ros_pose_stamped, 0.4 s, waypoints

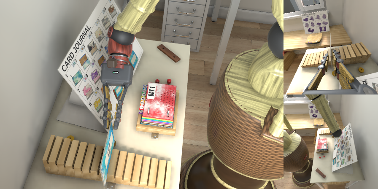R 428 371 937, -30 81 -51, 95 30 -9, 13. Camera 99 953 1876, 24 -59 -77, -90 -43 5
pose: {position: {x: 0.4277, y: 0.3714, z: 0.9372}, orientation: {x: -0.531, y: -0.686, z: -0.262, w: 0.423}}
gripper: {position: 0.0130}

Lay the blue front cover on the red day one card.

pose: {position: {x: 0.4284, y: 0.3714, z: 0.9376}, orientation: {x: -0.531, y: -0.686, z: -0.262, w: 0.423}}
gripper: {position: 0.0000}
